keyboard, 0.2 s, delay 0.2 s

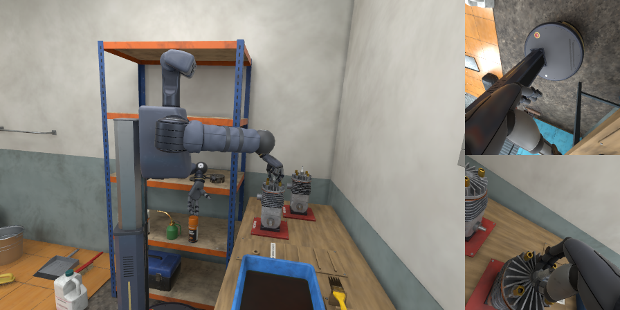R 234 326 1134, 1 100 3, 93 0 -37, 14, tips 15 32 124, 23 59 124, 6 62 125, -10 43 56, -22 42 50. L -133 483 1114, 42 40 -81, 60 -80 -9, 96, tips 15 12 123, 21 -106 124, 4 -106 125, -13 -107 122, -28 -104 102. Base. Camera 602, 1 18 98, 100 -5 0

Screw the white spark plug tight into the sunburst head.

R> e1 z3 thumb 1 -8 2 index 0 3 1 middle 0 6 2
